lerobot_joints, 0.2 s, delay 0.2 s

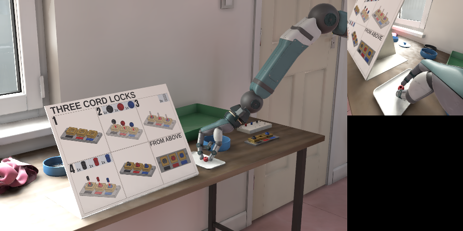R joints -22 65 80 -13 45, 715 301 22, 12 51 -85, 98 -22 1, 6, tips 15 31 124, 16 60 125, 6 43 72. Torso joints 605. Base. Camera 551 1752 563, 18 -95 -27, -98 -18 0
{"j1.pos": -21.9, "j2.pos": 64.6, "j3.pos": 80.4, "j4.pos": -12.6, "j5.pos": 45.1, "grip.pos": 6, "thumb_x.pos": 15.3, "thumb_y.pos": 30.8, "thumb_z.pos": 124.5, "index_x.pos": 15.6, "index_y.pos": 59.9, "index_z.pos": 125.4, "middle_x.pos": 6.2, "middle_y.pos": 43.3, "middle_z.pos": 71.7, "t1.pos": 604.8, "forward.pos": 0.0, "left.pos": 0.0, "turn_left.pos": 0.0}

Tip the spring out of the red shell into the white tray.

{"j1.pos": -21.7, "j2.pos": 65.8, "j3.pos": 84.5, "j4.pos": -24.5, "j5.pos": 56.7, "grip.pos": 4, "thumb_x.pos": 15.4, "thumb_y.pos": 32.4, "thumb_z.pos": 123.5, "index_x.pos": 15.5, "index_y.pos": 58.4, "index_z.pos": 125.0, "middle_x.pos": 6.1, "middle_y.pos": 43.3, "middle_z.pos": 71.4, "t1.pos": 604.8, "forward.pos": 0.0, "left.pos": 0.0, "turn_left.pos": 0.0}
